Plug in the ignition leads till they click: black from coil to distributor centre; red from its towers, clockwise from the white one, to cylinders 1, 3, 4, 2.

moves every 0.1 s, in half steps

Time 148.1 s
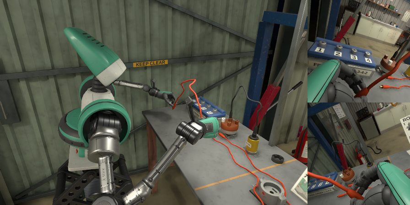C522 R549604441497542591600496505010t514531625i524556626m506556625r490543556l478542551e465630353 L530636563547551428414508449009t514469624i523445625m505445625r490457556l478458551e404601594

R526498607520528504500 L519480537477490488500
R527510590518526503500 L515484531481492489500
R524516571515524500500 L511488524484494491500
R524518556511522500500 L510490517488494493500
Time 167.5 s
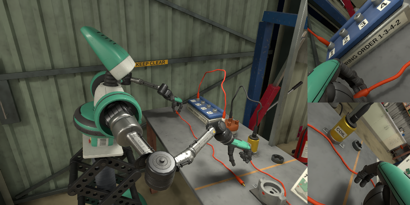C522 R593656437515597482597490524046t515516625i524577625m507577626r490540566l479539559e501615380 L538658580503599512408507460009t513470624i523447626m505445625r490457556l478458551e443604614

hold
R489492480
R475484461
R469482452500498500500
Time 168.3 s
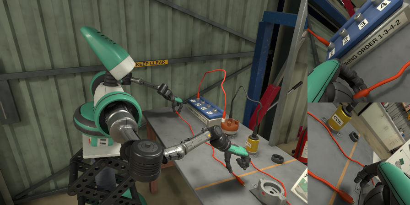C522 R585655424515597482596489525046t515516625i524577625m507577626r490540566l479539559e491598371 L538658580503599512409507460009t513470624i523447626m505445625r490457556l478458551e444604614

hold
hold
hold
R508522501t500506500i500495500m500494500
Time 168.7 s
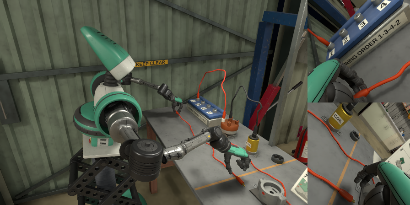C522 R585656424515597482596489525046t515516625i524577625m507577626r490540566l479539559e491597371 L538658580503599512409507460009t513470624i523447626m505445625r490457556l478458551e444604614

R516546503
R516552503t500505500i500495500m500494500
R512544503t500505500i500495500m500494500
R506534502t500505500i500495500m500494500
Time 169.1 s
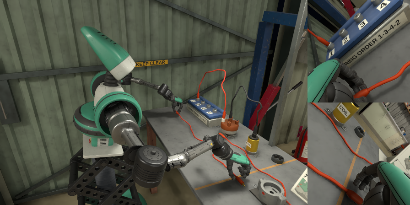C522 R588666425515597482596490525031t515523625i524570625m507568626r490540566l479539559e493604373 L538659580503599512409507460009t513470624i523447626m505445625r490457556l478458551e444604614

R502528501t500505500i500495500m500494500 Lt503475491m500511494
R500516500t500505499i500495500m500494499
Rt500506499i500495500m500494499
Rt501505500i500495500m500494500
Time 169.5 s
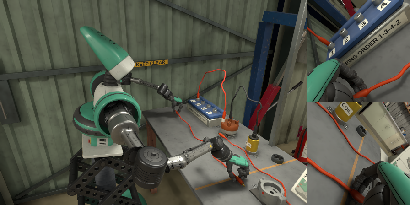C522 R588668425515597482596490525020t514528624i524563625m507561625r490540566l479539559e494606373 L537658580503599512409508460009t513470624i523447626m506445625r490457556l478458551e444604614

Ri500495500m500495500
Rt501504500i500495500m500498500
Rt501505500i500495500m500501500
Rt501501500i499495500
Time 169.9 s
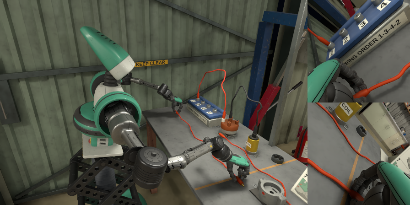C522 R588668425515597482596490525013t514530625i524558626m507559625r490540566l479539559e494606373 L538658580503599512409507460009t513470624i523447626m506445625r490457556l478458551e444604614

hold
Rt502510497i499496498m499495498r500500499
Rt503519494i498492496m499491496r500500497l500500497
Rt504526491i498489495m499489495l501500497
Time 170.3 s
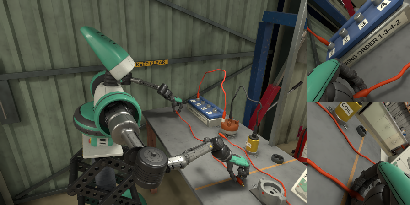C522 R588668425515597482596490525010t513532624i523556625m506557624r490540564l478539558e494606373 L538658580503599512409507460009t513470624i523447626m506445625r490457556l478458551e444604614

Rr500500497
Rr500500497l501501498
R503508499l500500498
Rr500500497l500500498e497516501
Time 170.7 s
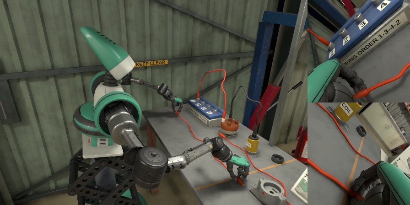C522 R588668425515597482596489525009t513532624i524556625m506557624r490540561l479540555e494606373 L538658580503599512409508460009t513470624i523447626m506445625r490457556l478458551e444604613

Rl500500498e495526502 Lt505475492m499512494
Rr500501497l500501498e492532503
Re489538504
R502506496l500501498e487544505
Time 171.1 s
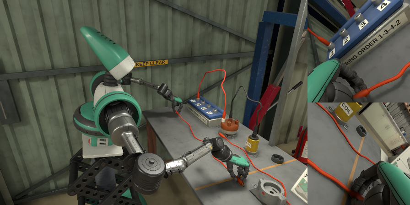C522 R588668425515597482596489525009t513532624i524556625m506557624r490541558l479541553e492612374 L538658580503599512409508460010t513470625i523447626m507445625r490457556l478458551e444604613

Rr499501499e486558512
R503506497e485564515
R503504497502502501500e484562517 L502498501498500499500
R502496494514502504500r500501499l500501499e485536509 L501490503487500494500
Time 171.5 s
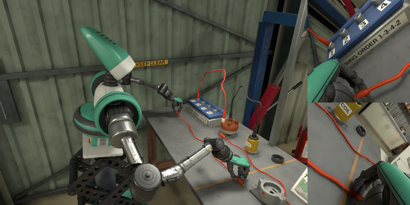C522 R588668425514598484596490524009t513532624i524556625m506557624r490542557l478541551e489624376 L538658580504599510409507460010t513470625i523447626m507445625r490457556l478458551e443604614

R501486492527500507500 L498482504474500489500
R501476494537500510500 L497474503461500483500
R501468498545500511500t503516495i498493497m500493497r500501499 L497470501456500481500
R499462502549500512500 L501466498452500479500
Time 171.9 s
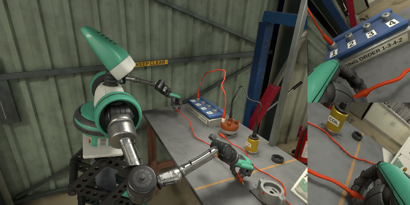C522 R588663425507599513597490521009t514532624i524557625m506557625r490543556l478542551e486625375 L538652579515597483409507458010t513470625i523447626m507445625r490457556l478458551e433602616

R498460504551500513500 L502464494450500479500
R499456508553500514500t503517494i498491497 L504458491449500478500
R495452511553500514500t502516495i498492497 L503452488451498477500
R485444509537502510500 L498442484466496483500
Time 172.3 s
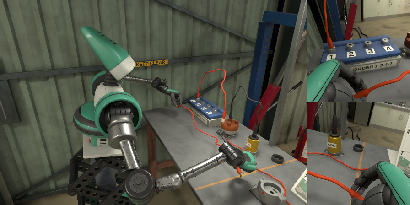C522 R587653429498587549598492518009t514532624i523557625m506557625r490543555l478542550e485629377 L539643576530582451411506455010t513470625i523447626m507445625r490457556l478458551e423601616

R474436504522506505500 L495434476480496491500
R457424508520512504500 L506428455482494492500
R445416517524518506500t502517494 L524430434477490488500e530492502
R438412532528522506500t503520493i499490496m499492496 L550442424473486486500e561502500
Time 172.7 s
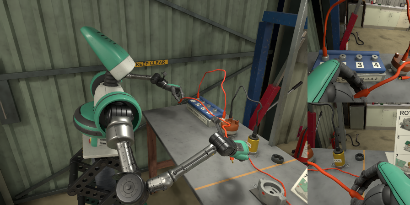C522 R578636432502579562600493506009t514532624i523557625m506557625r490543555l478542550e479632376 L542628565539571441414505449010t513471625i523447626m507445625r490457556l478458551e423599616

R437416549531522505500t503522492i498489496m499491496 L575454423472486484500e587516494
R442422569533522503500t503523491m499490495 L592470429472486484500e601526487
R452436586533522503500t503524491i497488495m500489495 L602482435472486484500
R470450600532522501500i498487495 L608492442473486482500
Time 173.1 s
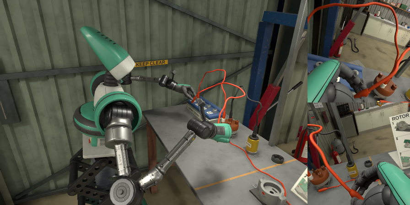C522 R567620448513562577599495487009t514533624i523557625m506556625r490543555l478542550e473638379 L563621549552553433420503441010t513471625i523447626m507445625r490457556l478458551e444604614

R487466612533522499500t502520493i498489496m500491496 L613498446474486480500
R505486615534522497500t502522492i498488496m499490496e540518524 L616506452476486481500
R521500614535522495500t502523491i498488495m499489495e550544552 L619512457476484481500
R538514608533522495500e550570585 L618520464475484478500
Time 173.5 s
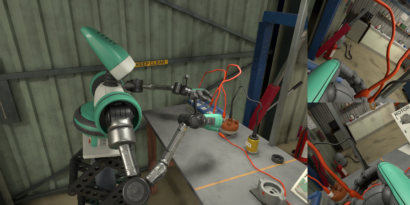C522 R570617472528542586595498470009t514533624i524556625m507556625r490543555l478542550e481643385 L588621539564532430426502433010t513471625i523447626m507445625r490457556l478458551e465616602

R550524602532522492500 L616526467476484479500
R553530590529520493500 L603534473478486480500
R552532572525518493500 L587538474482488481500e551560398
R547532553516514494500 L566542478488490488500e536544411
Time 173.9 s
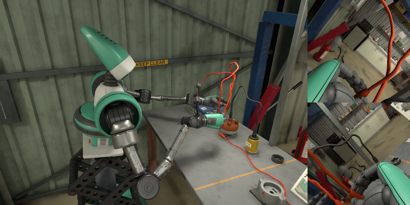C522 R582623490541524588590500457008t513533624i524556625m507556625r490543555l478542550e487658407 L609627533572512432432500427010t513471625i523447626m507445625r490457556l478458551e478629581

R539528536510508498500 L545538480494494493500
R524518519504504500500 L522526490497496497500
Rt503520493i498491497m499490495 L506512496
Rt503517495i498493498m499492496
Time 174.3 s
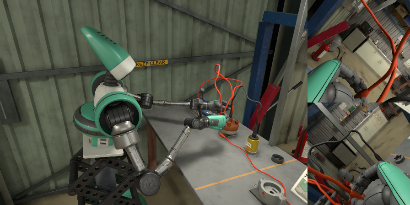C522 R586626494544521587589500455009t513532624i524556625m507557625r490543555l478542550e487661415 L613631531574509433433500426010t513471625i523447626m507445625r490457556l478458551e482634571

L499500502502498501500i498513494m498512493
hold
hold
Li496510496m500510494
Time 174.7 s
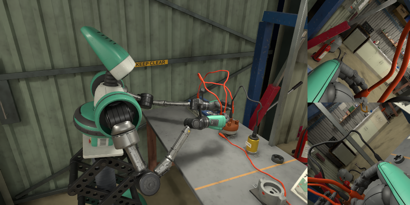C522 R586626494544521587589500455009t513532624i524556625m507557625r490543555l478542550e487661415 L613631531574510434434500425009t513471625i525448625m505446625r490457556l478458551e482634571

hold
hold
Li497513494
hold
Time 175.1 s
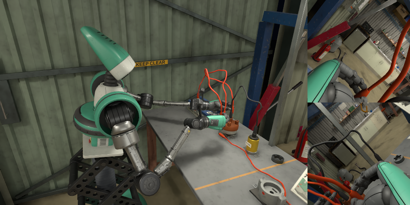C522 R586626494544521587589500455009t513532624i524556625m507557625r490543555l478542550e487661415 L613631531574510434434500425009t513470625i524447626m505445625r490457556l478458551e482634571

hold
hold
hold
hold
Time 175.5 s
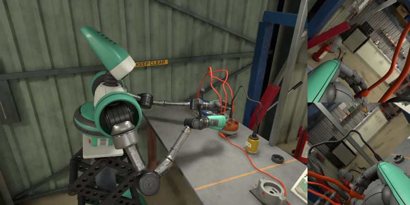C522 R586626494544521587589500455009t513532624i524556625m507557625r490543555l478542550e487661415 L613631531574510434434500425009t513470625i524447626m505445625r490457556l478458551e482634571

hold
hold
hold
hold
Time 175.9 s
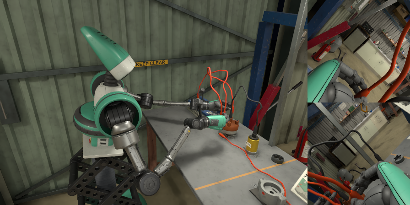C522 R586626494544521587589500455009t513532624i524556625m507557625r490543555l478542550e487661415 L613631531574510434434500425009t513470625i524447626m505445625r490457556l478458551e482634571

hold
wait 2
Rt504517494 L497504503
L494508504
L494510504
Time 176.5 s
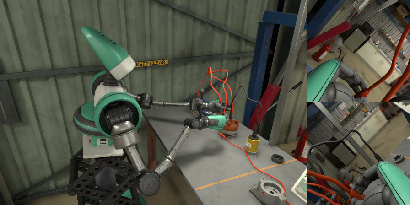C522 R586626494544521587589500455009t514532624i524556626m507556625r490543555l478542550e487661415 L613632532575510434434500425009t513470625i524447626m505445625r490457556l478458551e481635572

L497508501
L500508500
L501508498
L500510500
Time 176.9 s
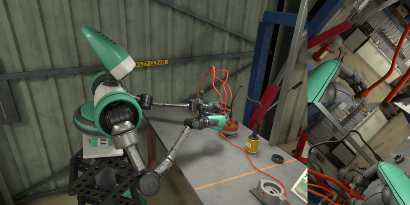C522 R586626493544521587589500455009t514532624i524556626m507556625r490543555l478542550e487661415 L613634532574510434434500425009t513470625i524447626m505445625r490457556l478458551e481636571

L498510499
hold
hold
hold
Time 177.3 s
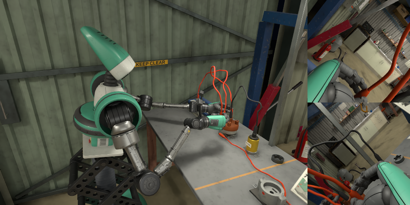C522 R586626494544521587589500455009t514532624i524556626m507556625r490543555l478542550e487661415 L612635532574510434434500425009t514470625i524447626m506445625r490457556l478458551e480637570

hold
L500504500t505466486i495517493m499515492
L500508500t505464484i495518492m499516491
L500514500t506463484i495520491
L500518500t506464484i496523489
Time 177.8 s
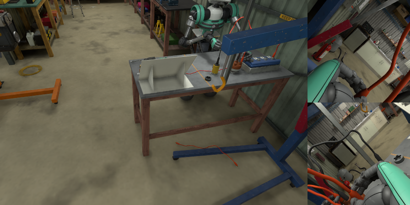C541 R661667636584521450449500414009t514532624i524556626m507556625r490543555l478542550e590702740 L698678607429509430430500572009t514469625i523446626m509445625r490457556l478458551e745679736

L500522500i495522490m496519489
L501526498i494519491
L501532498
L501536498i493517492m498518490
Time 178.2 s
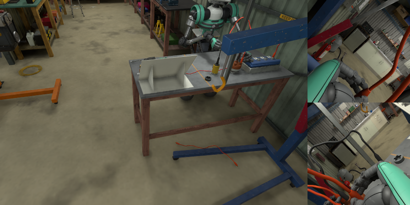C541 R661667636584521450449500414009t514532624i524556626m507556625r490543555l478542550e590702740 L698679607429508430430501572008t515470625i527447626m506446625r490457556l478458551e743680736

L501532498t504462482i492519491m499516491
hold
L501530498
hold
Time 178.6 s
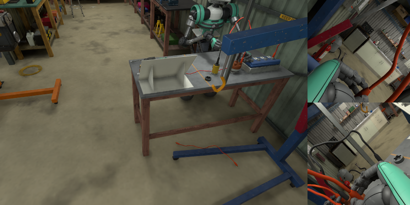C541 R661667636584521450449500414009t514532624i524556626m507556625r490543555l478542550e590702740 L698680607429509430430501571008t517469624i527446626m503446625r490457556l478458551e742680736

hold
hold
L501508498t502472489i494516493m502514492
L501492498t500490497i498505498m501504498
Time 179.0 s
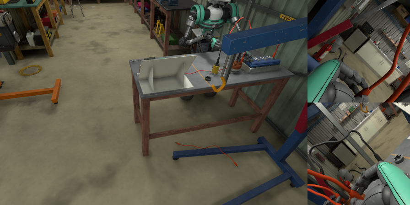C541 R661667636584521450449500414009t514532624i524556626m507556625r490543555l478542550e590702740 L698679606429510430430501571008t516470625i527447626m504446625r490457556l478458551e743680736

L500488500t501500500i500499500m499500500e516486497
L503486503t501500499i500498500m499498500e515490499
L517476519501502498500t501500499i500497500m499498500e532494511
L536462536502504494500t501501500i500497500m500498500e564486522
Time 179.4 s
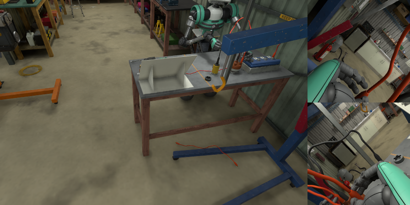C541 R661667636584521450449500414009t514532624i524556626m507556625r490543555l478542550e590702740 L700676609429511431430501572012t516471624i527444626m503444625r490457556l478458551e747678737

L554444551507508486500t500504500i499492500m500494500r500501502l500501501
R504498506 L564434558515512476500t499508500i499486500m501489500r500502504l500501503
R510484527 L572430566519514471500t499511500i498485499m502484500r500503505l501502506
R520470552 L579434572519514469500t499511500i499485499m502485500r500501506
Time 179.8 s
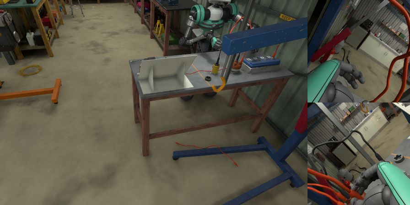C541 R663665639584521450449500414009t514532624i524556626m507556625r490543555l478542550e591702740 L714663621427530438437505577036t515481624i525429626m504429625r490460561l479460555e771662743

R542460568e525510507 L584440576520514467500t500506500i498491500m502490500
R567458570t503518494m499491495e546512495 L585448578520514467500t500501500r500500504l500500502
R592460558t503520493i498491496m499490495e574512481 L589458580520516467500i499499500m501499500r500500502l500500502
R611470539t503517495i498493497m499492496e588504467 L590472582520516467500r500500502
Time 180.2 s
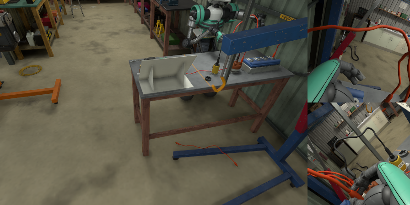C541 R679656652584521450449500414009t514532624i524556625m507556625r490543555l478542550e601705740 L732654638432555451446509584046t515484624i524423626m506423625r490460565l479461558e786640757

R623482518e576488446 L590482582520516467500r500500501l500500502
R625492499500498500500e554470425 L590494582520516467500
R623504481t503518494i499492497e537452411 L588508582520516467500
R620512466t503521493i499491497m499491496e532436407 L586518581519516469500
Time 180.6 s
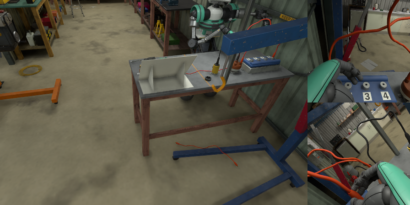C541 R705656651584521450449500414009t514532624i524556625m506556625r490543555l478542550e614699725 L751654656444575466457508590046t515484624i524423625m506423625r490460566l478461560e793634774

R614522453t503523492i498490496m499490495e535428413 L582534580519516469500
R607530442t503524491m499489494e551440437 L580546574520516467500
R598538431e569458467 L574562568520516467500
R591544426i498489496e575466484 L564572560518514468500
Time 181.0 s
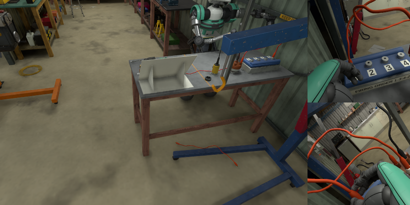C541 R728662638584521450449499414008t513533624i524556625m505556625r490543555l478542550e625687712 L768666672460590482469505595046t515484624i524423625m506423625r490460566l478461560e795634786

R577548431e570468493 L551578549516512472500
R563548441e556464490 L536576536515510476500
R548546453503498499500e539462484 L522568522510508482500
R533540465e529466485 L511554512505504491500
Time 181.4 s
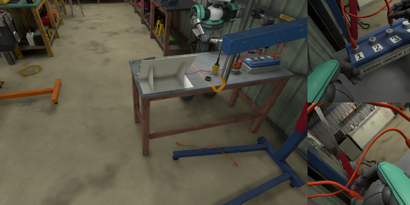C541 R741671627584521450449499414008t513532624i524556625m505556624r490543555l478542550e638679709 L776682679474596492475501597046t515484624i524423625m506423625r490460566l478461560e795636790

R515526480e515480493 L504532506
Re503494497 L501510503501500498500
R498502499t503520493i498491497m500491496
Rt502516495i498493497m501493497
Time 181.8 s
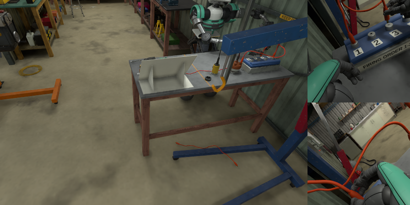C541 R742674625584521451449500414009t513532624i524556626m505556625r490543555l478542550e640677708 L776684679475597493476501597046t515484624i524423625m506423625r490460566l478461560e795637791

hold
hold
L500498500
hold
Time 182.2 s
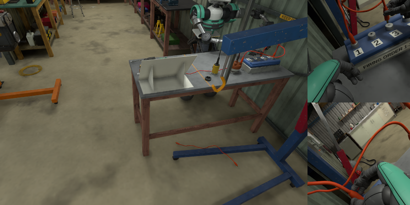C541 R742674625584521451449500414009t513532624i524556625m507556625r490543555l478542550e640677708 L776684679475597493476501597046t515484624i524423625m506423625r490460566l478461560e795637791

hold
hold
hold
hold
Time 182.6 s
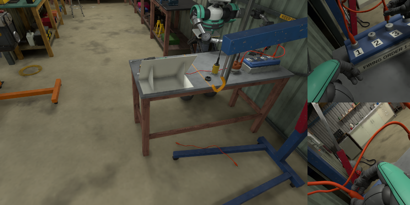C541 R742674625584521451449500414009t513532624i524556625m507556625r490543555l478542550e640677708 L776684679475597493476501597046t515484624i524423625m506423625r490460566l478461560e795637791

hold
hold
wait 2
R494504500
R490510499e487500494
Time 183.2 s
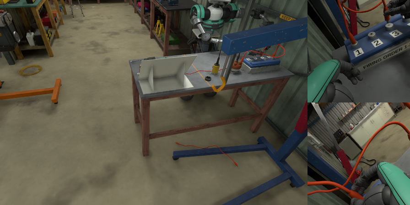C541 R742674625584521451449500414009t513532624i524556625m507556625r490543555l478542550e639677708 L776684679475597493476501597046t515484624i524423625m506423625r490460566l478461560e795637791

R492514499
R497510501
R499508502
R500508500
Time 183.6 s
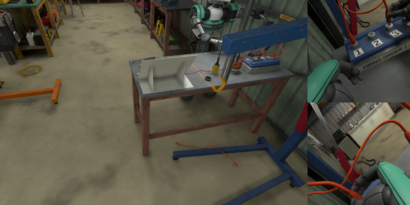C541 R740676625584521451449500414009t513532624i524556625m507556625r490543555l478542550e638677708 L776684679475597493476501597046t515484624i524423625m506423625r490460566l478461560e795637791

R500510500
R500510500
R500510500t502520493m499491496
Rt502522492i498491497m498490495
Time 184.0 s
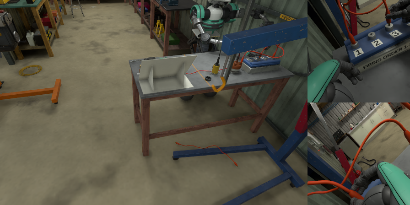C541 R740677625585520451450500414009t514532624i524556625m507556625r490543555l478542550e638678708 L776684679475597493476501597046t515484624i524423625m506423625r490460566l478461560e795637791

Rt503524491i498490496m498488494
Ri498489496
Rt502523491m500489494
hold
R500508500
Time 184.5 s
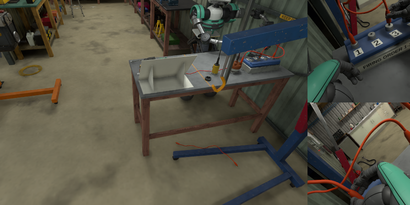C541 R740677625585520451450500414008t514533624i525556625m506557625r490543555l478542550e638678708 L776684679475597493476501597046t515484624i524423625m506423625r490460566l478461560e795637791

R500494500
R498484499
R499482497
R501490498t502516495i498493498m499491497
